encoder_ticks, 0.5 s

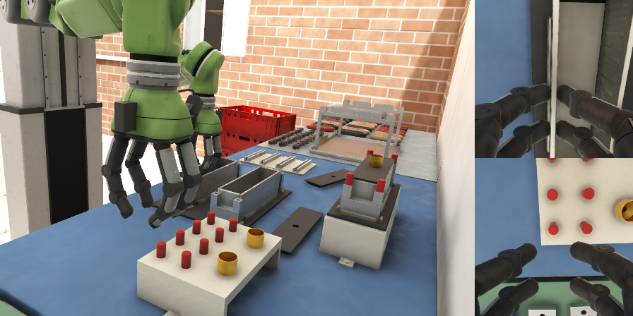R joints 18 33 44 17 38 -115 19, 626 -376 137, 0 -1 -100, 100 2 0, 28, tips 18 -22 146, 18 22 147, -18 22 147, -18 -23 147. L joints -29 -15 58 58 44 -126 -106, 437 0 57, 0 0 -100, 100 1 0, 1, tips 19 8 147, 18 -9 147, -18 -9 147, -18 8 147. Torso joints 820. Base. Camera 912 -691 325, -46 85 -27, 87 49 8
2253,2423,2553,2240,2479,739,2267,28,18,-22,146,18,22,147,-18,22,147,-18,-23,147,1716,1881,2704,2712,2553,613,847,1,19,8,147,18,-9,147,-18,-9,147,-18,8,147,820,0,0,2048

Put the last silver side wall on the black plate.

2253,2421,2555,2241,2479,739,2267,28,18,-22,146,18,22,146,-18,22,147,-18,-22,147,1716,1870,2734,2712,2574,581,867,22,19,18,146,18,-19,147,-18,-19,146,-18,19,146,820,0,0,2048
